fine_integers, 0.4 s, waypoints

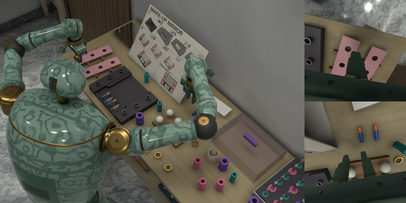R 538 -384 107, 0 1 -100, -45 -89 -1, 26. L 546 200 106, 0 0 -100, 48 88 0, 0. Base. Camera -487 -637 1438, 56 24 -79, 40 -92 0
53848,-38424,10739,-30504,7212,67,2624,54557,19975,10648,-7706,-30421,-55,0,0,0,0

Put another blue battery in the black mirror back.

54859,-41682,10783,-30580,7233,-8,2624,54565,19993,10629,-7705,-30415,-60,47,-2,4,4
